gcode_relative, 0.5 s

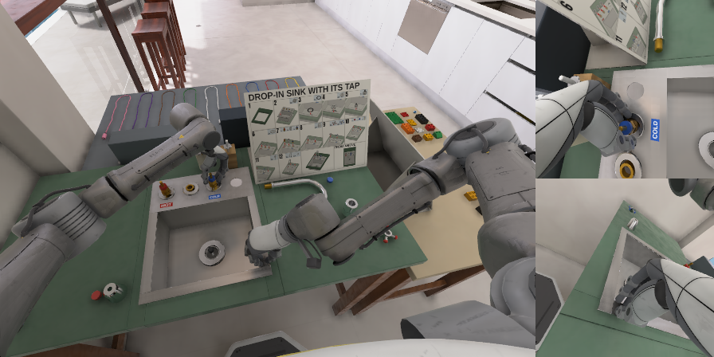R 367 -57 870, 0 0 -100, 21 98 0, 5, tips 17 40 134, 26 61 136, 7 61 135, -11 44 71. L 662 60 892, -26 33 -91, -56 71 42, 33, tips 15 -26 134, 26 -75 135, 6 -76 135, -11 -43 71. Base. Head -12 50. Camera 131 -17 1497, 63 -13 -77, -21 -98 0

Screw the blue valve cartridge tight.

T1 G91 G1 X0.0 Y0.0 Z0.0 A0.0 B0.0 C0.0 S9.1
T1 M100 (thumb) -0.1 -0.2 0.9
T2 G91 G1 X-1.0 Y0.0 Z-0.7 A0.0 B0.0 C-1.4 S16.9
T2 M100 (thumb) 0.8 -8.8 0.8
T2 M100 (index) 0.0 8.6 0.0
T2 M100 (middle) 0.0 9.8 0.0
